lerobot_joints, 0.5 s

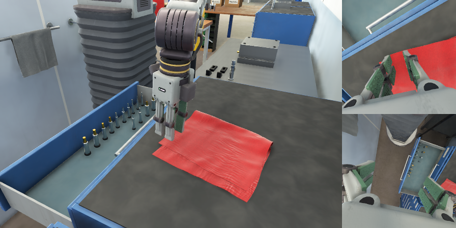R joints 118 13 -81 91 -62 104 -96, 424 75 626, 0 0 -100, 0 100 0, 112. L joints 91 52 -113 43 110 -76 67, 657 615 242, -1 -6 -100, -98 18 0, 30. Torso joints 475. Camera 1079 810 565, -77 -35 -52, -42 91 1
{"right_j1.pos": 118.1, "right_j2.pos": 13.5, "right_j3.pos": -81.0, "right_j4.pos": 91.5, "right_j5.pos": -61.6, "right_j6.pos": 103.6, "right_j7.pos": -96.4, "right_grip.pos": 100, "left_j1.pos": 90.6, "left_j2.pos": 52.5, "left_j3.pos": -112.9, "left_j4.pos": 43.2, "left_j5.pos": 110.2, "left_j6.pos": -76.0, "left_j7.pos": 67.0, "left_grip.pos": 27, "t1.pos": 475.4}

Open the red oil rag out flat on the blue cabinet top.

{"right_j1.pos": 118.4, "right_j2.pos": 13.3, "right_j3.pos": -80.8, "right_j4.pos": 91.0, "right_j5.pos": -61.4, "right_j6.pos": 103.9, "right_j7.pos": -96.5, "right_grip.pos": 100, "left_j1.pos": 93.1, "left_j2.pos": 54.3, "left_j3.pos": -117.5, "left_j4.pos": 52.0, "left_j5.pos": 111.4, "left_j6.pos": -72.6, "left_j7.pos": 73.1, "left_grip.pos": 27, "t1.pos": 471.9}
